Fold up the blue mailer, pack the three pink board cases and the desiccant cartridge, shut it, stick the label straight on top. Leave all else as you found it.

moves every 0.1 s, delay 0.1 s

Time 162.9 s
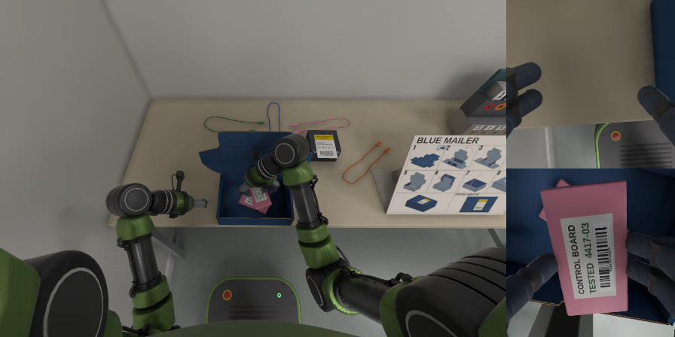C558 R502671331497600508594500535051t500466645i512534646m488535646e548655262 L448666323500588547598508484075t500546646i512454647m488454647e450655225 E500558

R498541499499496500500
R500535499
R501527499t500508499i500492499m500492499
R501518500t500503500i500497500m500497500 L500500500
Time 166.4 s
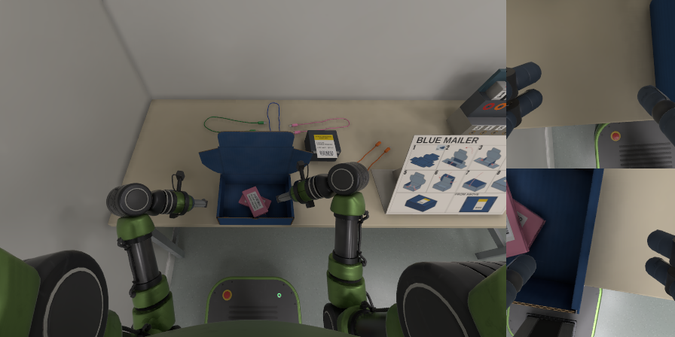C558 R536666326494594534597498524088t500447645i512552647m488552647e555657237 L448666324500588547598508484075t500546646i512454647m488454647e449655226 E500558

R540505491511506497500
R524504495508505497500
R512502497505503498500 L500500500
hold
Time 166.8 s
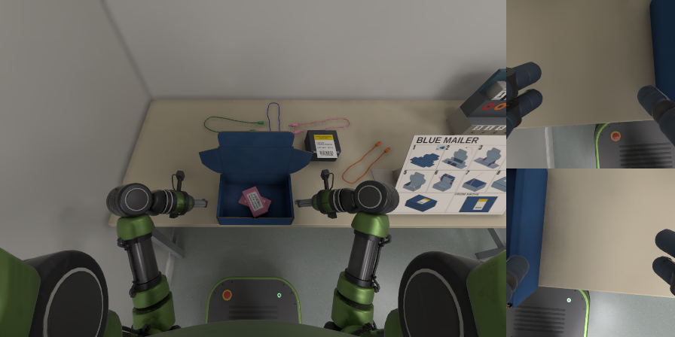C558 R551667324499589546598493516099t500441645i512557647m488557647e550655226 L448666324500588547598508484075t500546646i512454647m488454647e449655226 E500558

R502500499
hold
hold
R500500499
B500498500
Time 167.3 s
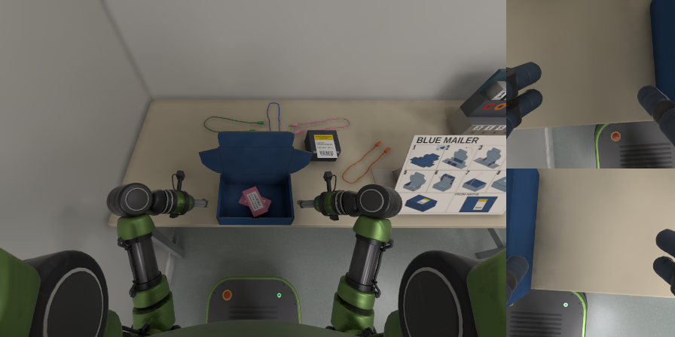C558 R552667323500588547598492515099t500441645i512558647m488558647e550655226 L448667324500588547598508484075t500546646i512454647m488454647e449655226 E500558

B500494500
B500489500
B499484500
B499479501
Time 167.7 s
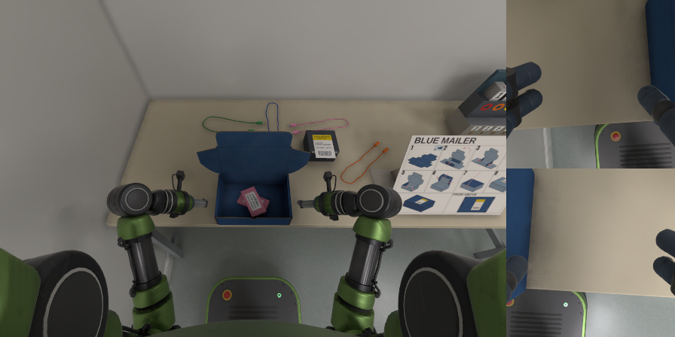C558 R553667323500588547598491515099t500441645i512558647m488558647e550655226 L448667324500588547598508484075t500546646i512454647m488454647e449655226 E500558

B499474501
B499470501
B499465500
B499461500
